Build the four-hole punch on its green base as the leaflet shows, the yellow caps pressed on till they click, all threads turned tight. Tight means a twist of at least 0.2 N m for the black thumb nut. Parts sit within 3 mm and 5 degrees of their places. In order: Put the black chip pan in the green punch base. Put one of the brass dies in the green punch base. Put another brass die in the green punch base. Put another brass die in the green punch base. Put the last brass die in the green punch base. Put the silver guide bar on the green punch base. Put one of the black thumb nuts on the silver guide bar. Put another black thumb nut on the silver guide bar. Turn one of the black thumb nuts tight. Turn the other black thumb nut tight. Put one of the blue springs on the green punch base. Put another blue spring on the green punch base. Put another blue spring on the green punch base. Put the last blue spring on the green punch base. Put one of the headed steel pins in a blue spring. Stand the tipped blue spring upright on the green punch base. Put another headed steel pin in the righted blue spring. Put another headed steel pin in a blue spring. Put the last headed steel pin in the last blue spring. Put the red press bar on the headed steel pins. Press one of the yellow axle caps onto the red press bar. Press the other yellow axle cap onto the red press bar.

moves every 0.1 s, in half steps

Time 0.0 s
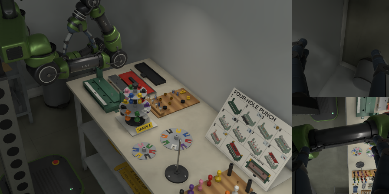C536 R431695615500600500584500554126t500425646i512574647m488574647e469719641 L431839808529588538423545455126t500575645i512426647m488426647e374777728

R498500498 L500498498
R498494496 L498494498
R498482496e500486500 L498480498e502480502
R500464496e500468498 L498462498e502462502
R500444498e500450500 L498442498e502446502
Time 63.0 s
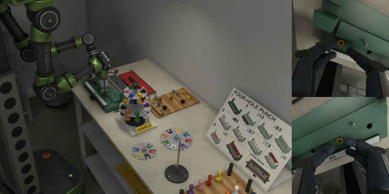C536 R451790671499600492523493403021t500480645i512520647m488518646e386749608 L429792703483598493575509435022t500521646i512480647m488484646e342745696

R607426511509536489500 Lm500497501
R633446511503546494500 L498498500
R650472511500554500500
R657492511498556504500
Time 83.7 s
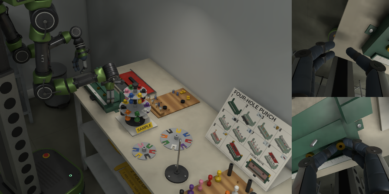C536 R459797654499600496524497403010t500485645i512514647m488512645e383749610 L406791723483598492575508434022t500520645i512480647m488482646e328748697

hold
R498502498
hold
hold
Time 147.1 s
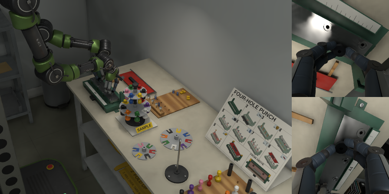C536 R462791666497600495450494414016t500483644i512516646m488515646e399713591 L440791700505600496420506559016t500517645i512484646m488485646e372704677

R500496498500458500500t500498500i500502500m500502500 L499496494502458500500t500502500i500498500m500498500
R498498498500424500500t500497500i500503500m500503500 L500498496502424500500t500502500i500497500m500497500
R498498496498394500500t500496500i500503500m500504500 L500498496502394500500t500503500i500495500m500496500
R496500498500370500500t500495500i500505500m500506500 L500498498500370498500t500505500i500495500m500493500
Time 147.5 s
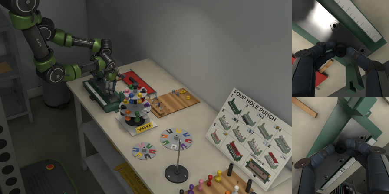C536 R462791666499600493479493402023t500479645i512519646m488519646e401713592 L440791699506600499405506530023t500521646i512481646m488482647e375701679

R496500500500360500500t500495500i500505500 L498498498500360500500t500505499i500496500
R496498502502356502500t500496500 L498498500500356500500t500505499i500497500
R496496502502354502500t500499501 L496498498498356500500t500503500
R496496500502354502500 L496498498498356500500
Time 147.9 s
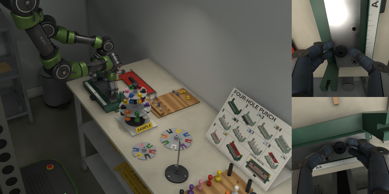C536 R462791666504600494552493415032t500474645i512523646m488524646e408710597 L441791699506600504410507457033t500526645i512477646m488476647e376700683

R496496498502354502500 L496498498498356500500t500499500
R496498498502354502500 L498498498498354500500
R496498498500354502500 L500498498500354500500
R496498498500354502500 L500498498500354498500
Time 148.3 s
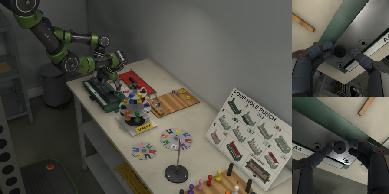C536 R462791666507600498594493467032t500475646i512524646m488524646e416705606 L441791699503600506457507410033t500526645i512477646m488476647e369704684

R498496498498356502500 L498498498500354498500
R498496498498356500500 L498498496498356498500
R498496496498356500500 L498498498498356498500
R498496496500354500500 L498498498498356498500
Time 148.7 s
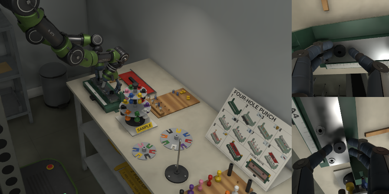C536 R462791666506600503586493551032t500475646i512524646m488524646e420700614 L441791700497600507541507409032t500526645i512477646m488476647e358709681

R498498496500354502500 L498498498500354498500
R498498498498354500500 L500498498500354498500
R498498498498358500500 L500498498502358498500
R498498498498372498500 L502498498502372496500
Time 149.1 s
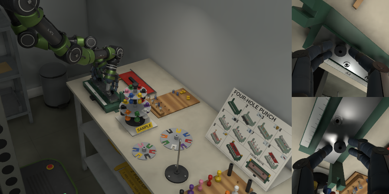C536 R462791666501600507525493596032t500475646i512524646m488524646e417701616 L440791700493600503593508464032t500526645i512477646m488476647e349713677

R500498496498394500500 L502498498502394496500
R500498496498430500500 L504498498500430496500t500500501
R500498496498462500500 L502498498500462496500
L502498498500484498500
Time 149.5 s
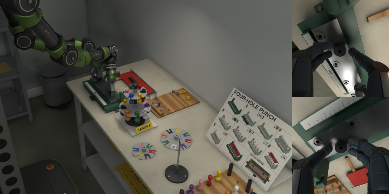C536 R462791666498600506481494598032t500475646i512524646m488524646e412703614 L441791700493600500599507508032t500526645i512477646m488476647e346713675

hold
hold
L498498498
Rt500505500i500497500m500496500 Lt500495500i500503501m500505500
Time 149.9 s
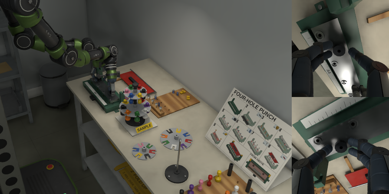C536 R462791666498600505477494597032t500475646i512524646m488524646e412703613 L441791700494600499599506513032t500525646i512477646m488476647e346713675

R498498498502502500500t500510500i500490500m500490500 L498498498500502500500t500494500i500510501m500511500
R498498498502508500500t500504499i500498500m500498500 L498498498500508500500t500494500i500510500m500505500
R498498498500522500500t500503500i500499500m500498500 L498498498500522500500t500494500i500506500m500506500
R498498500500542500500t500502500i500499500m500499500 L498498498500542500500t500498499i500502499m500502499
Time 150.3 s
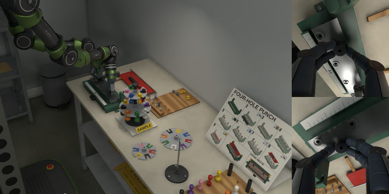C536 R462791665499600506483494598021t500481645i512520646m488519647e412703613 L441791700494600500600506507019t500519646i512483647m488483647e346713675

R498498500500572500500t500507498i500495499m500495499 L498500498500572500500t500495498i500505498m500504499
R496498500500602500500t500511496i500492498m500492498 L498500498500602502500t500492497i500508497m500506498
R496498500500624500500m500493498 L500498498500626500500t500491497
R496498500500638500500t500511496i500492498m500494498 L500498496500638500500m500506498
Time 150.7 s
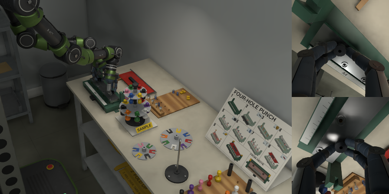C536 R462791665502600506534493594016t500483645i512517646m488515646e416701616 L441791699493600504589508456017t500518645i512484647m488485646e349713677

R496498500500644500500t500512496 L500498496498644498500
R496498502500646502500 L500498498498646498500
R496496502500646502500 L498498498498646500500
R498496504500646502500 L498498498498646500500
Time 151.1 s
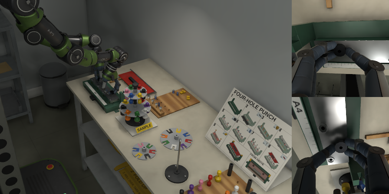C536 R461791665506600502590493543016t500483645i512517646m488515646e420700614 L440791699498600507533507406016t500518645i512484647m488485646e357710681

R498498504500646502500 L498498498498646500500t500491497i500508497m500507498
R500498504502646502500 L498498498498646502500t500490496i500509497m500508497
R500498504502646500500 L500498500498646502500t500489496i500510496
R502496504502646500500 L500496500500644502500m500509497
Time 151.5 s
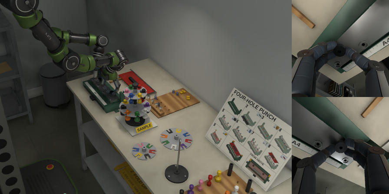C536 R461791666506600497595493468016t500483645i512517646m488515646e417705606 L440791699503600506458507410016t500517645i512484646m488485646e368704684

R502496504502646500500 L500496500500644502500
R504496504502648500500 L500496500500646502500
R504496502504648500500 L500496500500646502500
R504496502504648498500 L500496500502646502500
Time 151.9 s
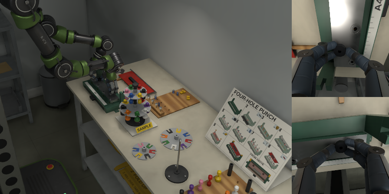C536 R461791666502600493553493416016t500483645i512517646m488515646e409710598 L440791700506600502411506456015t500518645i512485646m488485646e376700684

R504496500504646498500 L500496498502646502500
R504496500502644498500 L500496498502646500500
R504496500502630498500 L500496498502632500500
R504496498502610496500 L500496498502612500500
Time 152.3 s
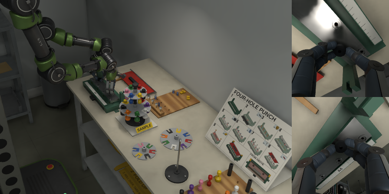C536 R461791666496600493473492404016t500483645i512517646m488515646e401713592 L440791700506600497407507537016t500518645i512485646m488485646e375702679

R504496498504576496500 L500496498504576502500
L500496498504544500500
hold
L500496496
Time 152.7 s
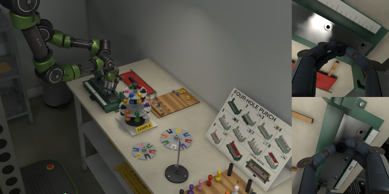C536 R462791667496600495449494414016t500483645i512517647m488515646e399713591 L440791700504600496420506559016t500518645i512485646m488485646e372703677

Rt500511496i500491497
hold
R498498498500500500500 L498498498500500500500
hold
hold
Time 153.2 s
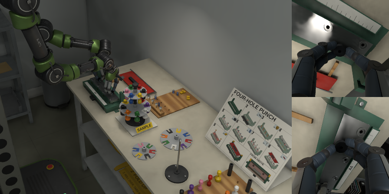C536 R462791667496600495449494414016t500483645i512517647m488515646e399713591 L440791700504600496420506559016t500518645i512485646m488485646e372703677

hold
R500498496500496498500t500510496i500492497 L500496496502498498500t500490496i500508497m500508497
R502496496500492498500t500504498i500496498m500498499 L500496496502494498500t500495499i500504499m500504499
R502496496500478498500t500499500i500501500m500501500 L500496496502478498500t500501500i500499500m500499500
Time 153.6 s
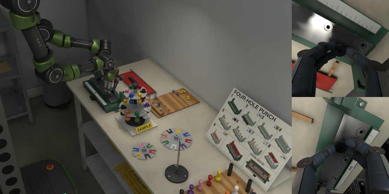C536 R462791667496600495450494414016t500483645i512518646m488515646e399713591 L440791700504600496419506559016t500518645i512485646m488485646e372703677

R502496496500458498500t500498500i500502500m500502500 L500496496502458498500t500502500i500498500m500498500
R500498496500424500500t500498500i500503500m500503500 L500498496502424498500t500503500i500497500m500497500
R500498498500394500500t500497500i500504500m500504500 L500498496502394500500t500503500i500496500m500496500
R498498500500372500500t500495500i500505500m500506500 L500498498502372500500t500506500i500493500m500493500
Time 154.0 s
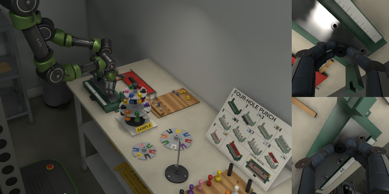C536 R462791666498600493480493402023t500479646i512521646m488518646e401713592 L440791699506600498405507530023t500522646i512482646m488482647e375702679

R498498502502360500500t500495499 L498498498500360500500t500506500
R496498502502356500500t500496499i500502500 L498498500500356500500
R496496502502354500500t500499500m500502500 L496498498500354500500t500501500
R496496500502354502500 L496498498498354500500t500499500
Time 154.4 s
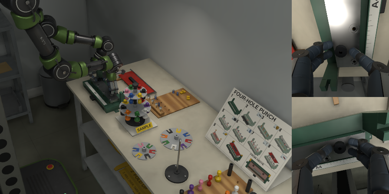C536 R462791666504600494552493415032t500474645i512524647m488523646e408710597 L441791699506600504410507457033t500527645i512477646m488476647e376700683

R498496498502354502500 L496498498498354500500
R498498498500354502500 L498498498498356500500
R496498498500354502500 L500498498498356500500t500499500
R496498498500354502500 L500498498498356498500
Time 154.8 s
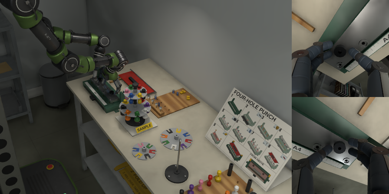C536 R462791666507600498597493476032t500475645i512524647m488523646e416705606 L441791699502600507466507406032t500525645i512476646m488476647e369704684

R496496498500356502500 L498498498500354498500
R496496498500356502500 L498498498500354498500
R498496496498356500500 L498498498500354498500
R498496496498354500500 L498498498500356498500
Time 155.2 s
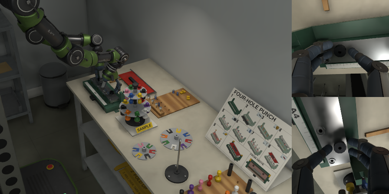C536 R462791666506600503590493542032t500475645i512524647m488524646e420701613 L441791700497600507533507406032t500525645i512476646m488476647e358709681

R500498496498354500500 L500498498500356498500
R498498498498354500500 L500498498500356498500
R500498498498358500500 L500498498500358496500
R500498498498372500500 L502498498500372496500
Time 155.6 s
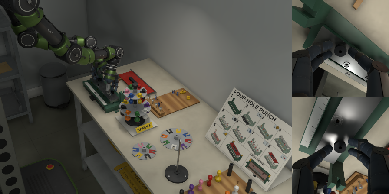C536 R462791666501600507525493596032t500475645i512524647m488524646e417701616 L441791700493600503593508465032t500525645i512476646m488476647e349713677

R498498496498394500500 L502498498500394496500
R498496496498430500500 L504498498500428496500
R498498496500462500500
R500498498500484498500
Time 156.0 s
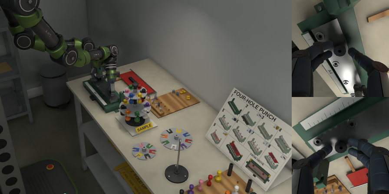C536 R462791666498600506479494598032t500475645i512524647m488524646e412703614 L441791700494600499599506511032t500525645i512476646m488476647e346713675

hold
hold
hold
R498498498500504500500t500504500i500496500m500497500 L498498498500502500500t500496500i500504500m500505500
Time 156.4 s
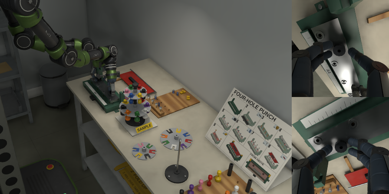C536 R462791666499600506477494597032t500475645i512524647m488524646e412704613 L441791700494600499599506513032t500525645i512476646m488476647e346713675

R498498498500508500500t500511500i500490500m500490500 L498498498500508500500t500492500i500507500m500508500
R498498498500522500500t500503499i500498499m500498500 L498498498500522500500t500496499i500503499m500503499
R498498500500540500500t500502500i500498500m500499500 L498498498500542500500t500498500i500502500m500503500
R498498500502572500500m500496500 L498500498500572502500i500504500m500505500
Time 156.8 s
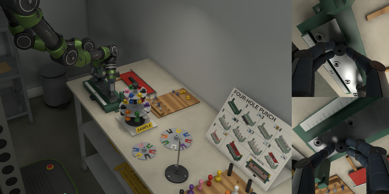C536 R462791666499600506489494599022t500480645i512519646m488519646e413703614 L441791700494600500600506500022t500520645i512481646m488481647e346713675

R498498500500602500500t500499500i500501500m500496500 L498500498500602500500t500501500m500504500
R496498500500626500500i500501500 L498500498500626500500i500504500m500504500
R496498498500638502500t500503500i500499500m500500499 L500498496500638498500t500497499i500501499m500501499
R496498498500642502500t500507498i500495499m500497499 L500498496500644498500t500492498i500504498m500504498
